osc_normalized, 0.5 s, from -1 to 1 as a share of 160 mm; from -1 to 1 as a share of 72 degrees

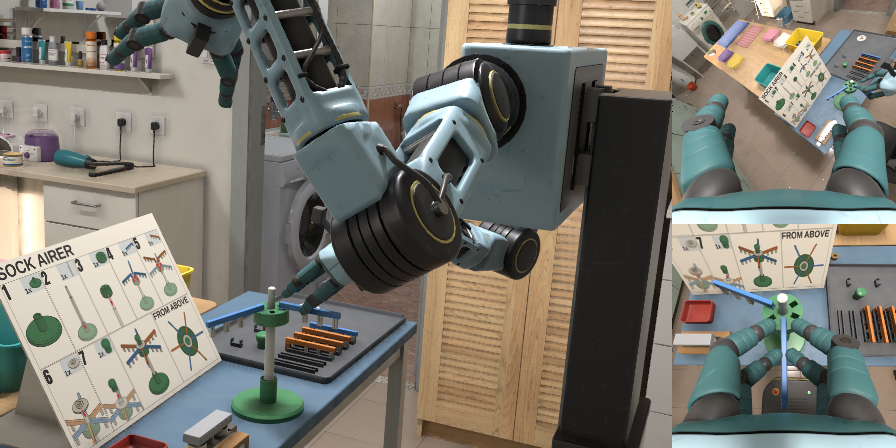R 356 54 199, 70 3 -71, 3 -100 -1, 14, tips 19 -15 131, 19 15 131, -19 9 129, -19 -9 129. L 367 380 563, 68 -47 -57, -71 -62 -33, 112, tips 19 66 131, 19 -66 131, -19 -66 131, -19 66 131. Base. Camera -215 1207 614, 40 -89 -22, -91 -42 5

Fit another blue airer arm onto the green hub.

[0.002, 0.005, 0.000, -0.001, 0.006, -0.021, 0.74, 0.000, 0.000, 0.000, 0.000, 0.000, 0.000, 0.000, 0.000, 0.000, 0.000, 0.000, 0.000, -0.002, -0.001, 0.001, 0.000, 0.000, 0.000, -1.00, 0.000, 0.000, 0.000, 0.000, 0.000, 0.000, 0.000, 0.000, 0.000, 0.000, 0.000, 0.000, 0.000, 0.000, 0.000]
